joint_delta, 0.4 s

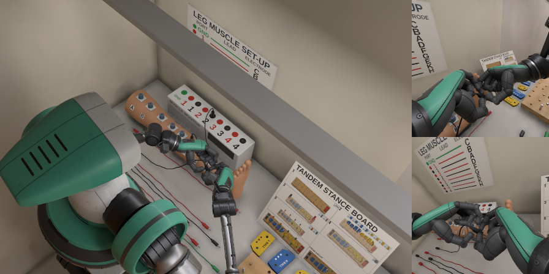R joints 6 58 -35 130 42 -30 75, 380 -51 1070, 0 82 -57, 100 0 0, 1, tips 18 34 106, 19 55 108, 7 45 63, -10 43 56, -22 42 51. L joints 4 24 -30 125 39 -49 25, 382 -50 1079, 2 -67 -74, -88 34 -33, 10, tips 18 -29 106, 18 -64 108, 7 -43 74, -10 -40 66, -22 -39 59. Torso joints 417. Base. Camera -256 -584 2420, 44 38 -81, 71 -70 6

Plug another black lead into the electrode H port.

R500500500500500500500499t500508496i501492495m500500500r500500500l501500500 L499495496493498506499493t499498500i500508500m500500500r500500500l500500499
